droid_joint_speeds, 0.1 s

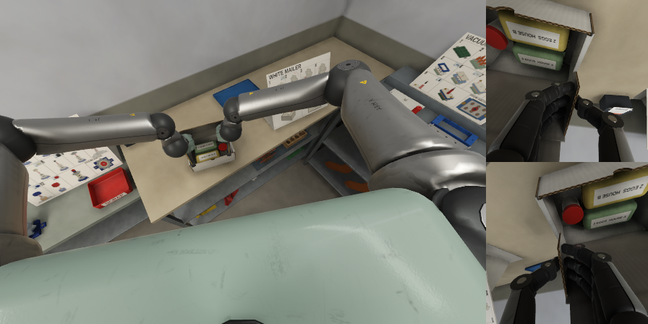R joints 81 18 -108 97 -56 -45 72, 602 -20 156, 59 6 -81, -1 100 7, 0, tips 0 -14 143, 23 0 144, 0 1 144, -23 3 145. L joints 82 34 -109 109 -63 -51 86, 574 169 155, 59 10 -80, -26 96 -7, 0, tips 0 14 143, 23 3 144, 0 -2 144, -23 -6 145. Torso joints 913. Base. Head -11 62. Camera 119 -11 770, 46 -9 -88, -18 -98 0

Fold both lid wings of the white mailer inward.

[0.00, -0.04, -0.69, 0.27, 0.99, -0.88, -0.12, 1.00, 0.000, 0.000, 0.000, 0.000, 0.000, 0.000, 0.000, 0.000, 0.000, 0.000, 0.000, 0.000, -0.15, -0.10, -0.53, 0.14, 0.73, -1.10, -0.09, 1.00, 0.000, 0.000, 0.000, 0.000, 0.000, 0.000, 0.000, 0.000, 0.000, 0.000, 0.000, 0.000, -0.009, 0.000, 0.000, 0.00, 0.00, 0.00]
